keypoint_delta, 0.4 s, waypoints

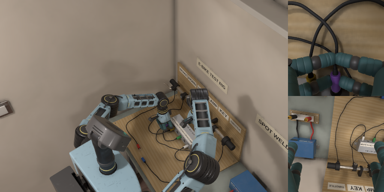R 142 1195 934, 0 100 0, -60 0 80, 112, tips 19 -66 131, 19 66 131, -19 66 131, -19 -66 131. L 8 1580 1274, 5 99 -11, -43 12 90, 0, tips 19 5 109, 19 -6 109, -19 -12 108, -19 11 108. Base. Camera 2398, -5 71 70, 100 7 0

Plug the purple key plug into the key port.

R500500500 L514499507499501501499501501t500485485i500521476m500522477r500479478 B500500500
